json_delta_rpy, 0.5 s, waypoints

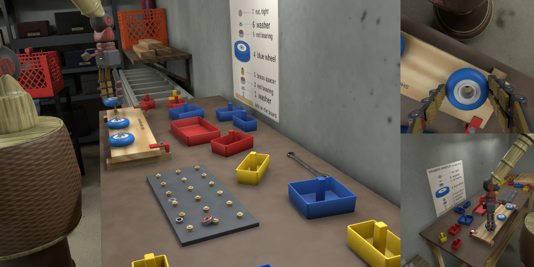R 372 168 101, 0 -1 -100, -36 93 -1, 73. Base. Camera 176 -1215 387, 34 89 -31, 92 -38 -7

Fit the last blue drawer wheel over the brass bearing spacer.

{"arm": {"position": {"x": -0.5, "y": 0.1, "z": -13.0}, "rotation": {"roll": 0.0, "pitch": -0.1, "yaw": 0.0}, "grip": 0.46}, "base": {"forward": 0.1, "left": 0.1, "turn_left": 0.0}}
